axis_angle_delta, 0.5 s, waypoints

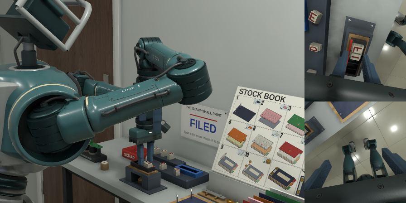R 352 -5 304, 0 0 -100, 0 -100 0, 110. L 427 239 95, 0 0 -100, -93 -36 0, 30. Base. Camera -81 -1192 651, 34 91 -22, 94 -35 1

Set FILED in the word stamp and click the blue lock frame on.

left position: 2.3 2.7 1.7
base: 0.0 0.0 0.0
